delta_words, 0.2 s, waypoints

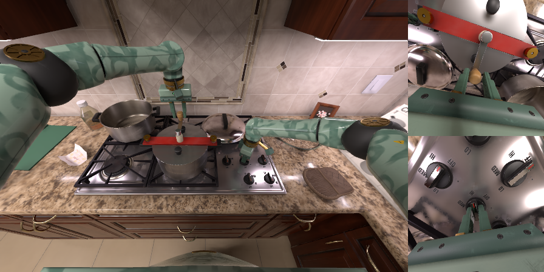R 203 561 401, -1 100 0, -51 0 -86, 13. L -101 334 461, 0 100 0, -100 0 -6, 31. Base. Head 0 45. Camera 596, 0 71 71, 100 0 0

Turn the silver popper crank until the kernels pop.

R right 3 away 2 tipaway 0 close 13 L left 26 near 5 ccw 19 B500500500
